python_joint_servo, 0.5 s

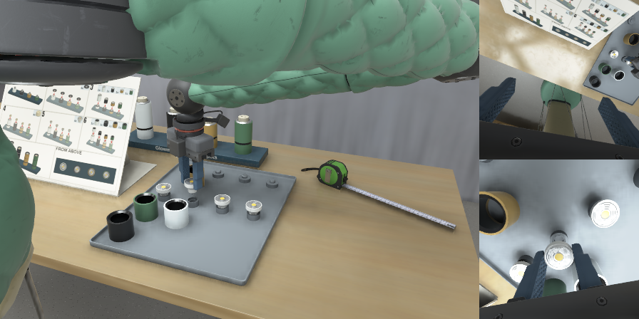R joints 79 46 -104 117 72 -74 109, 640 -162 69, 0 0 -100, -57 -82 0, 34. L joints 108 50 -88 122 -73 97 -107, 618 174 482, 0 0 -100, 0 -100 0, 110. Torso joints 813. Camera -150 -400 511, 89 14 -43, 16 -99 1
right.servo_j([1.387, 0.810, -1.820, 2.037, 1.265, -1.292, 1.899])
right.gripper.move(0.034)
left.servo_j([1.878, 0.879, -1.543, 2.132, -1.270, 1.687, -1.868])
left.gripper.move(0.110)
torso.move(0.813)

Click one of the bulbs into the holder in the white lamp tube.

right.servo_j([1.481, 0.835, -1.782, 2.096, 1.369, -1.363, 1.900])
right.gripper.move(0.024)
